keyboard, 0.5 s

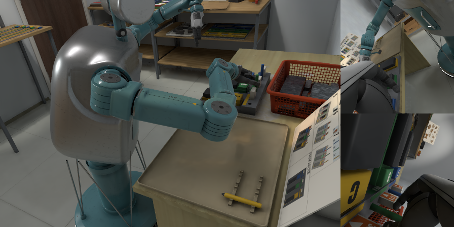R 304 486 961, 88 47 -2, 3 -1 100, 15, tips 15 25 124, 15 68 126, 6 44 67. L 93 403 1272, 1 100 0, -2 0 100, 29, tips 15 -16 124, 15 -77 126, 6 -43 74. Base. Camera 1317, -5 54 84, 100 9 0

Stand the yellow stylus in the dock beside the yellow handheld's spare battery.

R> a52 r37 s24 i1 e1 j4 x1 thumb 0 3 1 index 0 -3 0 middle 0 0 3
